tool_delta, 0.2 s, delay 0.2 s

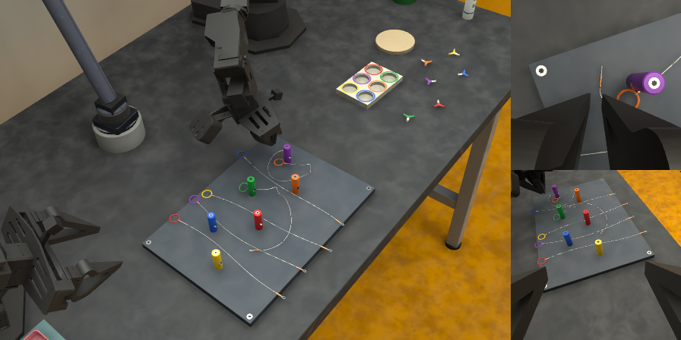R -247 626 465, 65 58 49, 57 6 -82, 66. L -28 781 819, 26 96 10, 46 -3 -89, 8. Camera 819, -5 72 69, 100 7 0

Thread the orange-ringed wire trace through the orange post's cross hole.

R500500500500500500500 L504499519492478501500
